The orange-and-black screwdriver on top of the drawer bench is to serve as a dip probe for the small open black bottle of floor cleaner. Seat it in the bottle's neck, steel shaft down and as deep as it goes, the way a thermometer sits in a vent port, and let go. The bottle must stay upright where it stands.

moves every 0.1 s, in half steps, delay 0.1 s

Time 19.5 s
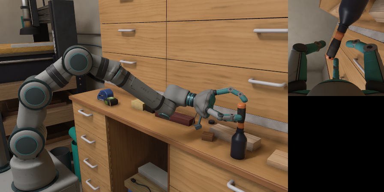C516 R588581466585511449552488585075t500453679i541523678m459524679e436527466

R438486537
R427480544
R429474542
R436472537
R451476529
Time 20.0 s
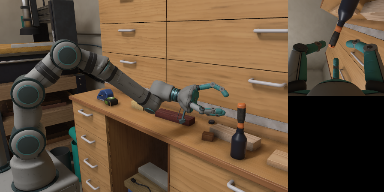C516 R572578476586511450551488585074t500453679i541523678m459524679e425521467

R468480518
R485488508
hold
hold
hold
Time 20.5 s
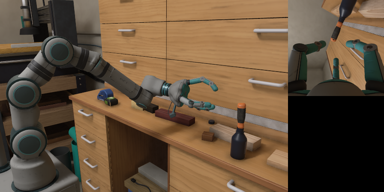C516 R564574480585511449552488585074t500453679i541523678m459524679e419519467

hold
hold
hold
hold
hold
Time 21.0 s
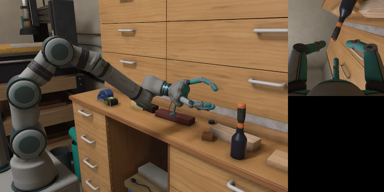C516 R564574480585511449552488585074t500453679i541523678m459524679e419519467

hold
hold
hold
hold
hold
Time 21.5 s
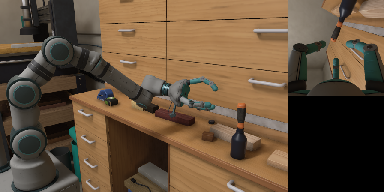C516 R564574480585511449552488585074t500453679i541523678m459524679e419519467

done
